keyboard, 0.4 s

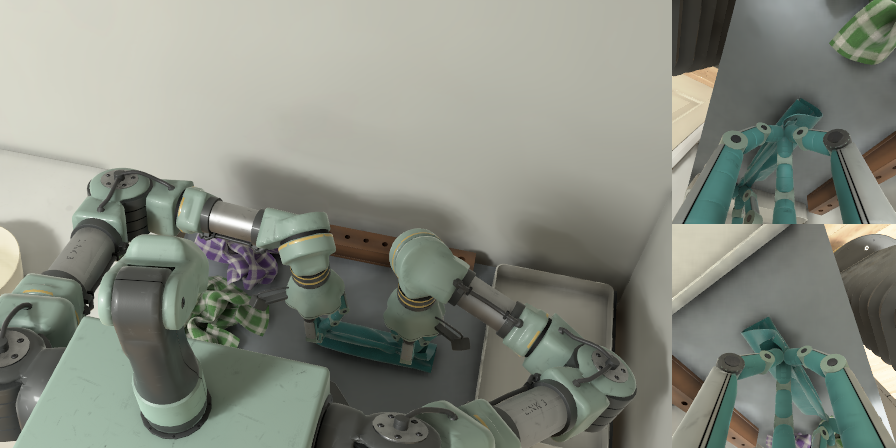R 125 1129 698, 0 100 2, -96 1 -27, 1, tips 0 -9 143, 7 4 143, -7 4 143. L -19 1128 737, 9 100 1, -71 6 70, 0, tips 0 9 143, 6 -5 143, -3 -1 141. Camera 1205, 0 76 65, 100 0 0

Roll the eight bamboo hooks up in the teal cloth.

R> a2 f13 s7 i1 z15 L> a1 f13 s7 i1 z17
